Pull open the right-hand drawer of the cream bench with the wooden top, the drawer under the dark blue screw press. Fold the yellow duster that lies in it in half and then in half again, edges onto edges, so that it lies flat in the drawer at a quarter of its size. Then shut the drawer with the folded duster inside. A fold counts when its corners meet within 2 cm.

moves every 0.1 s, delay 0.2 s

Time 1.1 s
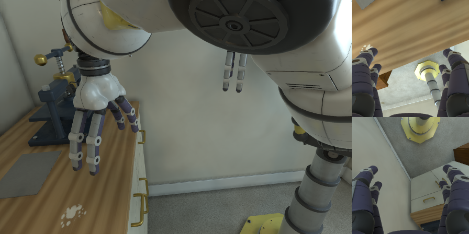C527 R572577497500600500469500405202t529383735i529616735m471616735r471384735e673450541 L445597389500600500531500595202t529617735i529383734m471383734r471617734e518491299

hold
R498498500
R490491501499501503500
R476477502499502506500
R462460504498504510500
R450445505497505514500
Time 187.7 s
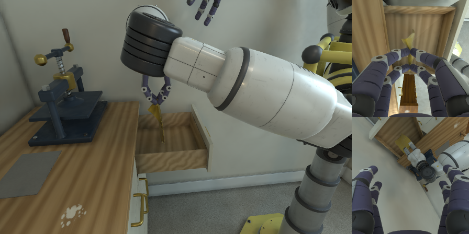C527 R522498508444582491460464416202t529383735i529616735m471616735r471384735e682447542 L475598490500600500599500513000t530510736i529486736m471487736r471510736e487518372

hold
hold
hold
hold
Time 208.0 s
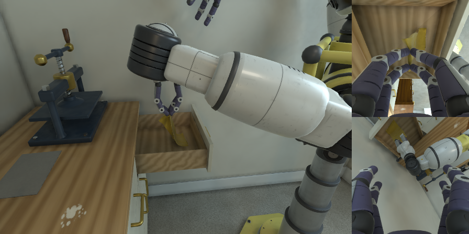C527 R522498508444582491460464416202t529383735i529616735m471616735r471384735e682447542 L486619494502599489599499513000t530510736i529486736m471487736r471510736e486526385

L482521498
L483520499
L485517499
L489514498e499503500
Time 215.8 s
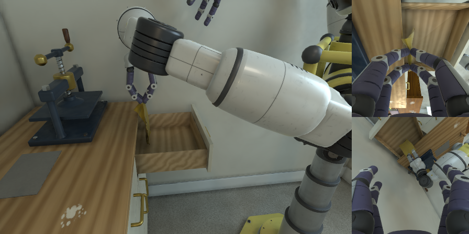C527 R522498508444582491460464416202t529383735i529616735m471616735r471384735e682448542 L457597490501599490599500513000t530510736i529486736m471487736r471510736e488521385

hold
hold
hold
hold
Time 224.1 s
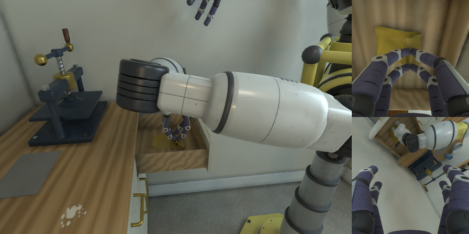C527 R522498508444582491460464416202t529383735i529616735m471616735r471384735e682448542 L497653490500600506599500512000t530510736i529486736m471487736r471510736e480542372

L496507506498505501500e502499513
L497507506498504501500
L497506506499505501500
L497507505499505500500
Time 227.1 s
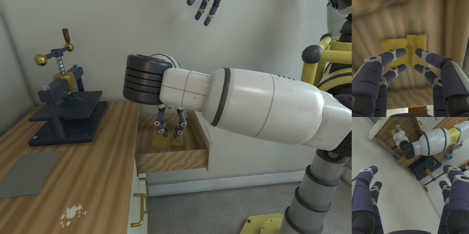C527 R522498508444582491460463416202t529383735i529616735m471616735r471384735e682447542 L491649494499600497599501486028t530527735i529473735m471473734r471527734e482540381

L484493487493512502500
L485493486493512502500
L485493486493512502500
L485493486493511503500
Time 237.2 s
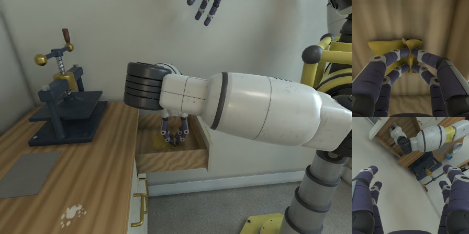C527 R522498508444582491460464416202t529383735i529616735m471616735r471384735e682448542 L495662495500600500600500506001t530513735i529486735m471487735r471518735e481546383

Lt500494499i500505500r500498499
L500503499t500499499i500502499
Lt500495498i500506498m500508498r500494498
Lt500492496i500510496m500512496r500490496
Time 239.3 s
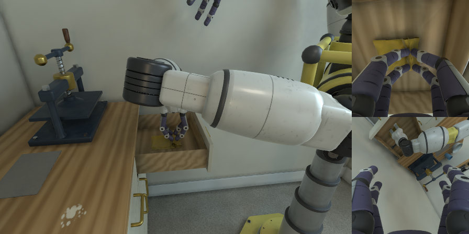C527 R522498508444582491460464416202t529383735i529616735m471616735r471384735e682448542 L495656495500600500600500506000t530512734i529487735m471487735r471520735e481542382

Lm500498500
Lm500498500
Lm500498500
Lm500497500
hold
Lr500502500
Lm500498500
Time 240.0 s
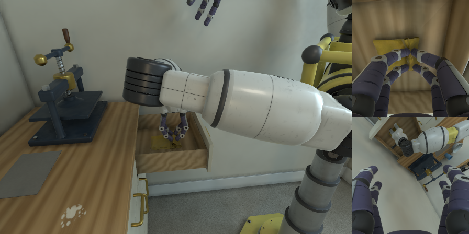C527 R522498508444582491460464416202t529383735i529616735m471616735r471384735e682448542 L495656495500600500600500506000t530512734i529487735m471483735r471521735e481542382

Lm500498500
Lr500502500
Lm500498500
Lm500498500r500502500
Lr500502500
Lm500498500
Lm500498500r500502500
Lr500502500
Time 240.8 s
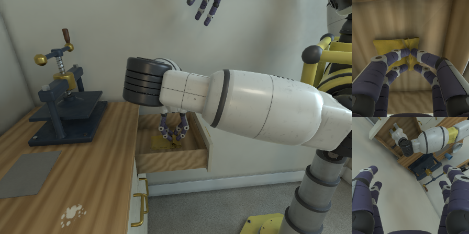C527 R522498508444582491460464416202t529383735i529616735m471616735r471384735e682448542 L495656495500600500600500506000t530512734i529487735m471479735r471525735e481542382

Lm500498500r500502500
Lm500498500r500502500
hold
Lm500498500
L501502499501501500500m500498500
L501504499503502500500m500498500
L501505499504502500500m500497500
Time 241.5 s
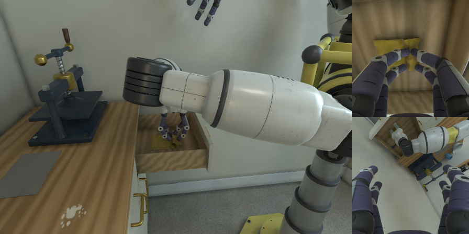C527 R522498508444582491460464416202t529383735i529616735m471616735r471384735e682448542 L495656495500600500600500505000t530512734i529487735m471475735r471528735e481543381

L500504500504502500500
L500504500503501499500m500498500
L501504500503501499500
L501505499504502500500
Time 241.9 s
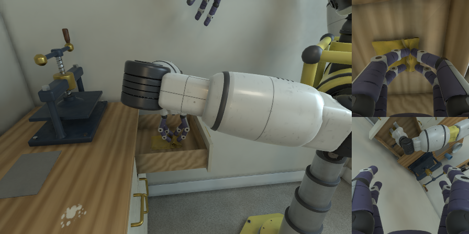C527 R522498508444582491460463416202t529383735i529616735m471616735r471384735e682448542 L495658495499600505600500502000t530512734i529487735m471473735r471528735e480544378

L501505499504502500500
L500505499504502500500
L500504499503502500500
L500503500
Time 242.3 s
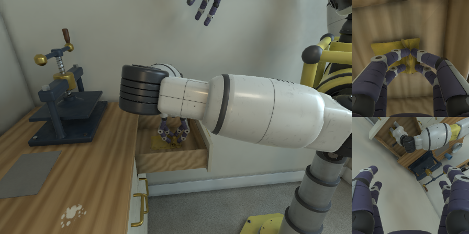C527 R522498508444582491460463416202t529383735i529616735m471616735r471384735e682448542 L495660495500599510600500500000t530512734i529487735m471472735r471528735e479546374

L500501500
hold
hold
Lm500502501r500498501
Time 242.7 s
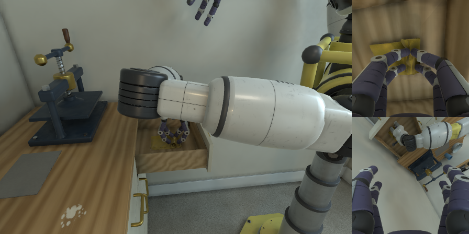C527 R522498508444582491460464416202t529383735i529616735m471616735r471384735e682448542 L495661495500599512600500499000t530512734i529487735m471472735r471528735e479547372

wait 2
Lm500503500r500497500
Lm500503500r500497500
Lm500503500r500497500
Lm500504500r500496500
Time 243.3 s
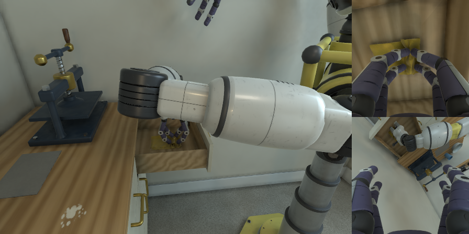C527 R522498508444582491460464416202t529383735i529616735m471616735r471384735e682448542 L495661495500599512600500499000t530512734i529487735m471475736r471525736e479547372

Lm500504499r500496499
Lm500504499r500496499
Lm500504499r500496499
Lm500504499r500496499
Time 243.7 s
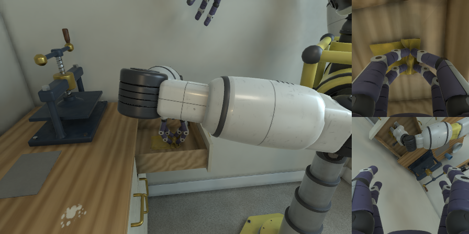C527 R522498508444582491460464416202t529383735i529616735m471616735r471384735e682448542 L495661495500599512600500499000t530512734i529487735m471479735r471521735e479547372

Lm500504499r500496499
Lm500504499r500496499
hold
Lm500504499r500496499
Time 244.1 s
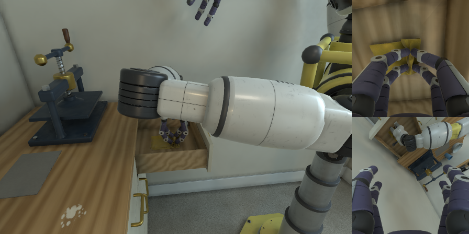C527 R522498508444582491460464416202t529383735i529616735m471616735r471384735e682448542 L495661495500599512600500499000t530512734i529487735m471484734r471516734e479547372

hold
Lm500504499r500496499
hold
Lm500504499r500496499
L500499500
L499495500499500500500
L499490500497499500500
L498487501496498500500
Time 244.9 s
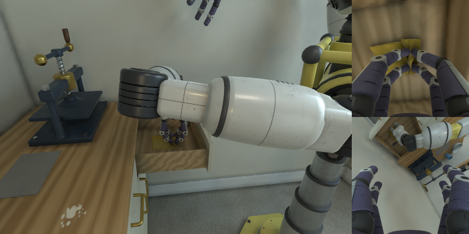C527 R521498508444582491460464416202t529383735i529616735m471616735r471384735e682448542 L495660495500599511600500499000t530512734i529487735m471486734r471514734e479546373

L498487502495498500500e504488514
L498487501495498500500
L498488501496499500500
L499493500
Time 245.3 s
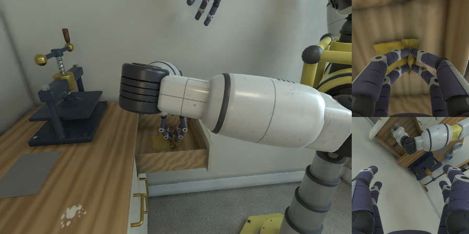C527 R522498508444582491460464416202t529383735i529616735m471616735r471384735e682448542 L494655495500600505600500502000t530512734i529487735m471486734r471513734e481542377

hold
hold
hold
Lm500498500r500502500
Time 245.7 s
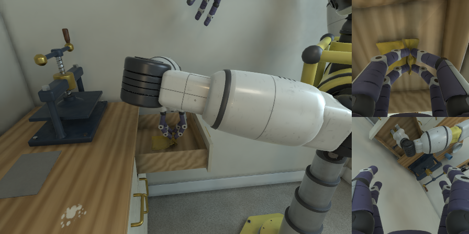C527 R521498508444582491460464416202t529383735i529616735m471616735r471384735e682448542 L494653495500600503600500502000t530512734i529487735m471486734r471513734e481541378

hold
hold
Lm500498500r500502500
Lm500498500r500502500
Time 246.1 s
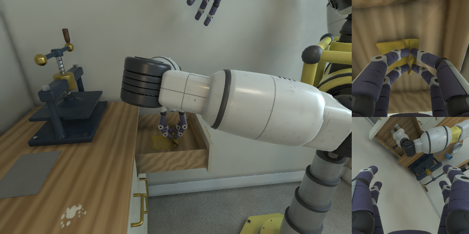C527 R522498508444582491460464416202t529383735i529616735m471616735r471384735e682448542 L494653495500600503600500502000t530512734i529487735m471485734r471515734e481541378

hold
Lm500498500r500502500
Lm500498500r500502500
hold
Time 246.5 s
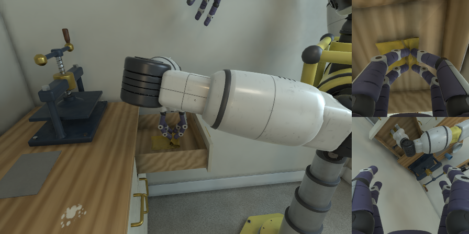C527 R522498508444582491460464416202t529383735i529616735m471616735r471384735e682448542 L494653495500600503600500502000t530512734i529487735m471482734r471517734e481541378

Lm500498500r500502500
Lm500498500r500502500
hold
Lm500498500r500502500
Lm500498500r500503500
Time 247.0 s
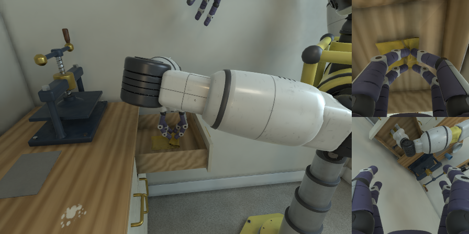C527 R522498508444582491460464416202t529383735i529616735m471616735r471384735e682448542 L494653495500600503600500502000t530512734i529487735m471480734r471520734e481541378

L500504500502500500500m500498500
L501508500503501500500m500497500r500503500
L501511499504502500500m500497500r500503500
L501511499505502500500m500497500r500503500
L501510498504501500500m500497501r500504501
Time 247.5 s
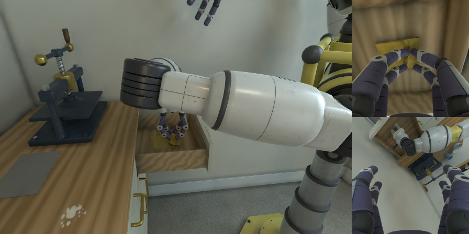C527 R521498508444582491460463416202t529383735i529616735m471616735r471384735e682448542 L494656495500600507600500500000t530512734i529487735m471477734r471524734e480543376

L500509499504501500500m500496501r500504501
L501506500
hold
hold
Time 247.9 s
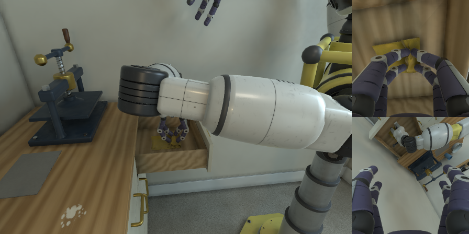C527 R522498508444582491460463416202t529383735i529616735m471616735r471384735e682448542 L495659495500599512600500499000t530512734i529487735m471473735r471527735e479546372

L499500500500501500500
L498502500500502500500
L497502500500502500500
L498502500500502500500
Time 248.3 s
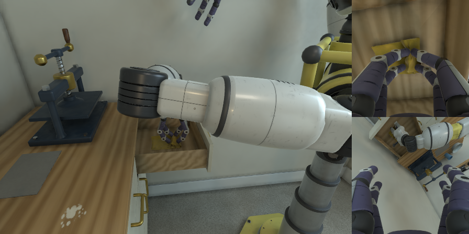C527 R522498508444582491460464416202t529383735i529616735m471616735r471384735e682448542 L494660495500599512600500498000t530512734i529487735m471472735r471528735e479546372

hold
hold
hold
Lm500502501r500498501
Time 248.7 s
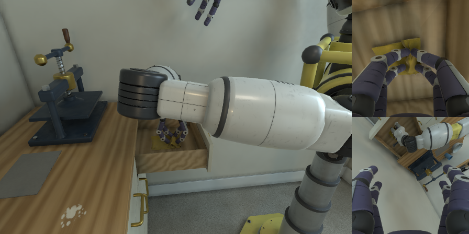C527 R522498508444582491460464416202t529383735i529616735m471616735r471384735e682448542 L494660495500599512600500495000t530512734i529487735m471472735r471528735e479547372

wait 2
Lm500503500r500497500
Lm500504500r500497500
Lr500497500
Lm500504499r500496500
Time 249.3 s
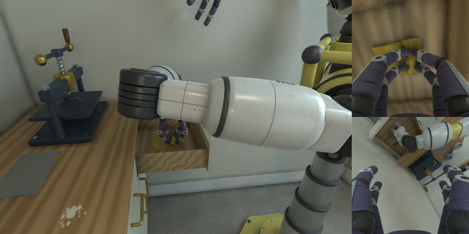C527 R522498508444582491460464416202t529383735i529616735m471616735r471384735e682448542 L494660495500599512600500495000t530512734i529487735m471476736r471525736e479547372

Lm500505499r500496499
Lr500496499
Lm500504499r500496499
Lm500504499r500496499
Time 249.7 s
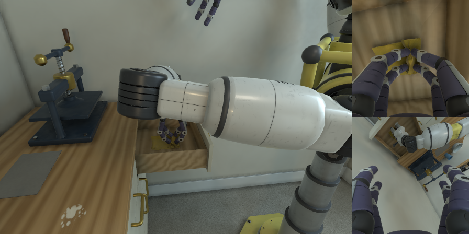C527 R522498508444582491460464416202t529383735i529616735m471616735r471384735e682448542 L494660495500599512600500495000t530512734i529487735m471481735r471520735e479547372

Lm500504499r500496499
Lm500504499r500496499
Lm500504499
Lm500504499r500496499
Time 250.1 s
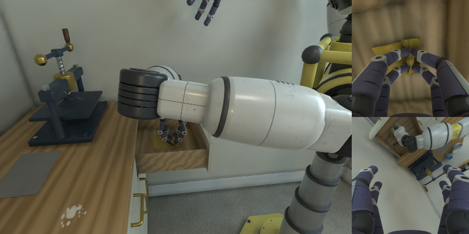C527 R522498508444582491460464416202t529383735i529616735m471616735r471384735e682448542 L494660495500599512600500495000t530512734i529487735m471485734r471516734e479547372

Lm500504499
Lr500496499
Lm500503499
hold
Lr500496499
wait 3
L499495500499499500500
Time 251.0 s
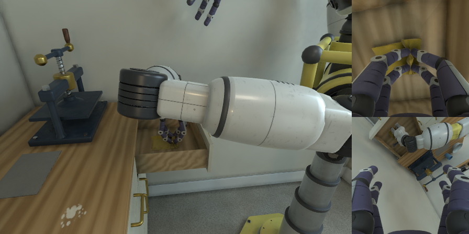C527 R522498508444582491460464416202t529383735i529616735m471616735r471384735e682448542 L494660495500599512600500495000t530512734i529487735m471487734r471514734e479547372

L499491500497499500500
L499487500496498500500
L500488500495497500500
L499489501495497500500
L499490502496498500500e504488513
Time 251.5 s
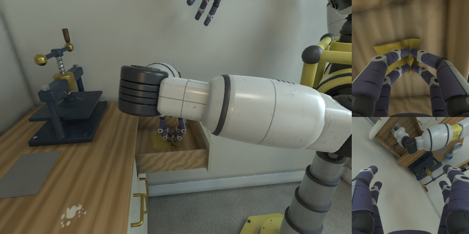C527 R522498508444582491460464416202t529383735i529616735m471616735r471384735e682448542 L493656495500600508600500498000t530512734i529487735m471487734r471514734e480544375

L500493501e503490508
L500497500499500501500e501497503
L500501499
hold
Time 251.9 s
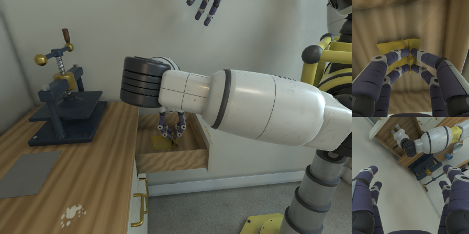C527 R522498508444582491460464416202t529383735i529616735m471616735r471384735e682447542 L493653495500600504600500500000t530512734i529487735m471487734r471514734e481541378

hold
hold
L496494499
L491488498499500500500
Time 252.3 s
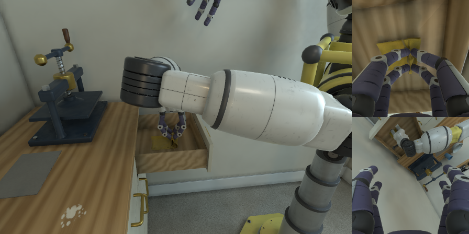C527 R522498508444582491460464416202t529383735i529616735m471616735r471384735e682447542 L493653495500600503600500500000t530512734i529487735m471487734r471514734e481541378

L487482497498500500500
L486482496
L482486495498500500500
L480492494
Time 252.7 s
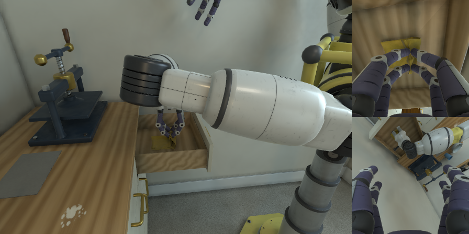C527 R522498508444582491460464416202t529383735i529616735m471616735r471384735e682447542 L488647493500600502600500500000t530512734i529487735m471487734r471514734e481539376

L478501493
L478508493
L480513493e499503498
L483513496e499504499
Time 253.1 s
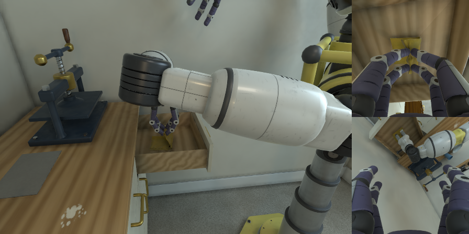C527 R522498508444582491460463416202t529383735i529616735m471616735r471384735e682447542 L481646491500600501600500500000t530512734i529487735m471487734r471514734e481540374

L486513497e499505501
L488515496e499506501
L490516497e499507501
L491516498500500501500e498510499
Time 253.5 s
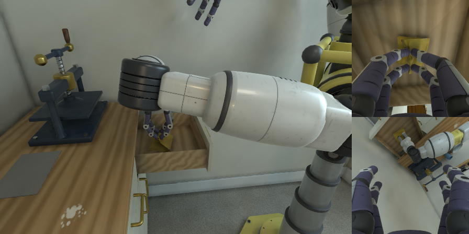C527 R522498508444582491460464416202t529383735i529616735m471616735r471384735e682448542 L474651489501600500600499500000t530512734i529487735m471487734r471514734e480542373

L494514498e498509500
L496511499e499506500
L499510500e500503501
L500509500
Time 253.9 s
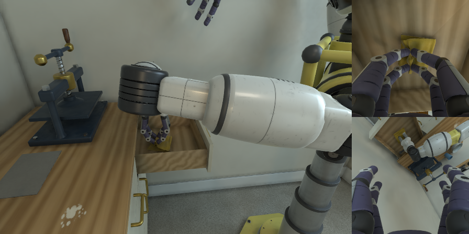C527 R521498508444582491460464416202t529383735i529616735m471616735r471384735e682447542 L470657488500600500600500500000t530512734i529487735m471487734r471514734e480546374

L500505500
hold
hold
hold
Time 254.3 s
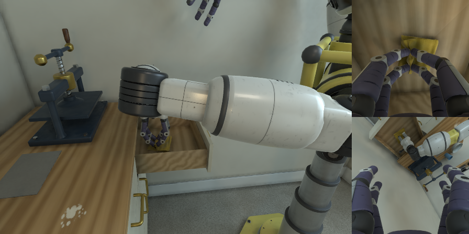C527 R522498508444582491460464416202t529383735i529616735m471616735r471384735e682447542 L470661488500600500600500500000t530512734i529487735m471487734r471514734e479547374

L501501500500501500500
L502502500500502500500
L503502499500503500500
L504502499500504500500
L505501499500505500500
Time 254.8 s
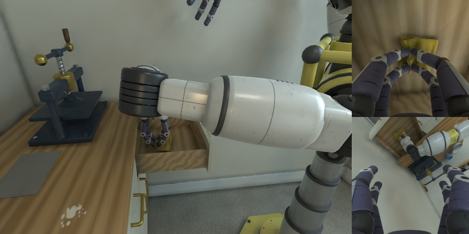C527 R521498508444582491460464416202t529383735i529616735m471616735r471384735e682447542 L471661487500600500600500497000t530512734i529487735m471487734r471514734e479547374

L506502500500505500500
L506502500500504500500
L505502499500504500500
L503501499
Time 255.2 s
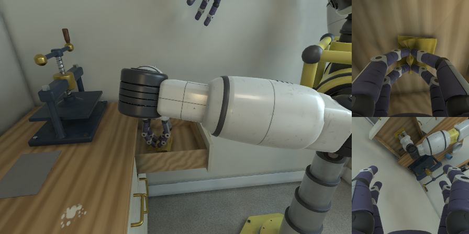C527 R522498508444582491460464416202t529383735i529616735m471616735r471384735e682447542 L473662487500600500600500491000t530512734i529487735m471487734r471514734e479547373

L501500500500501499500
hold
hold
Li500498500m500498500
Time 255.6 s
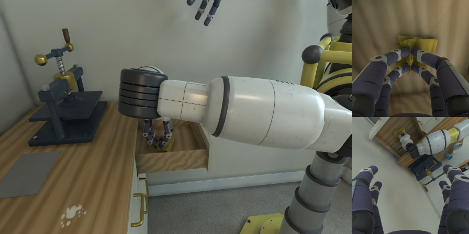C527 R522498508444582491460464416202t529383735i529616735m471616735r471384735e682447542 L474662487500600500599500488000t530512734i529487735m471487734r471514734e479547373

hold
Li500498500m500498500r500496499
Li500498500m500498500
Li500498500m500498500
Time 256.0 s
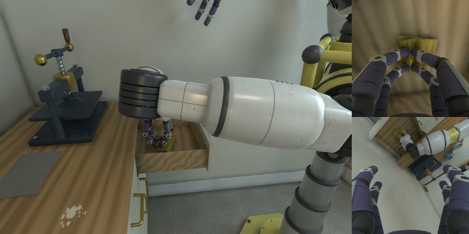C527 R522498508444582491460464416202t529383735i529616735m471616735r471384735e682447542 L474662487500600500599500488000t530511733i529485735m471484734r471511734e479548373

Li500498500m500498500
Li500498500m500498500
Li500498500m500498500
Li500498500m500498500
Li500498500m500498500
Li500498500m500498500
Li500498500m500498500
L500500499t500511501i500498500r500511501
L501499498500501502500t500523501i500486500m500488500r500523501
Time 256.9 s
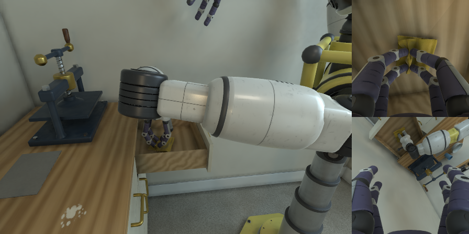C527 R522498508444582491460464416202t529383735i529616735m471616735r471384735e682447542 L474662487500600500599500488004t530510733i529481735m471479734r471510733e479548373

L502498497500502503500m500488500r500522501
L505497496500503503500
L507498495500502503500
L507498494501502503500
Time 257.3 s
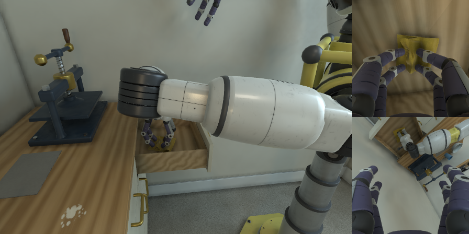C527 R522498508444582491460463416202t529383735i529616735m471616735r471384735e682447542 L475661486497600500599503486039t530532734i529468735m471468734r471532734e479546372

L507498495501502502500
L505498495500503502500
L505500496500503502500
L504501498500501503500
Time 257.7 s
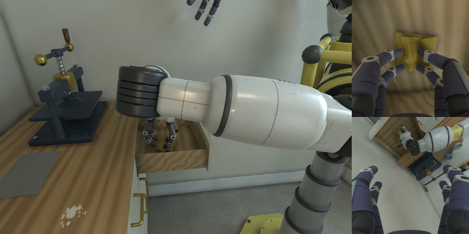C527 R522498508444582491460463416202t529383735i529616735m471616735r471384735e682447542 L478661484492600502598508482041t530533734i529467735m471467734r471534734e479545369

L502501499501500504500
L502501500501500505500
L501502500501500505500
hold
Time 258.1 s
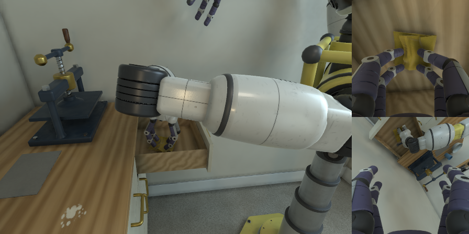C527 R522498508444582491460464416202t529383735i529616735m471616735r471384735e682447542 L478661483487599503597514482041t530533734i529467735m471467734r471534734e479543369

L500501500500500501500
Lt500501500
hold
L500500500t500507501i500493500m500493501r500507501
L500498500498501494500t499522500i500482500m500481500r500521500
L500495500497501488500t499537499i500471500m500471500r500538499
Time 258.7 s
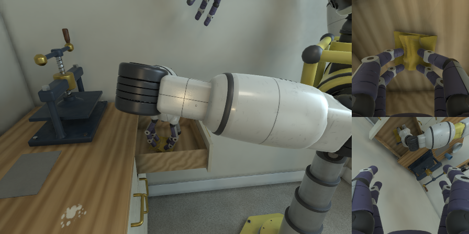C527 R522498508444582491460464416202t529383735i529616735m471616735r471384735e682447542 L478661483484599503597516482041t530533734i529467735m471467734r471533734e480543369

L500494500497501487500t500537499i500472500m500472500r500538499
L500495500498501490500t500516500r500518500e500502502
L501497501499502495500t500500501r500502501
L502498501500502498500t500498501i500502500m500502500r500498501
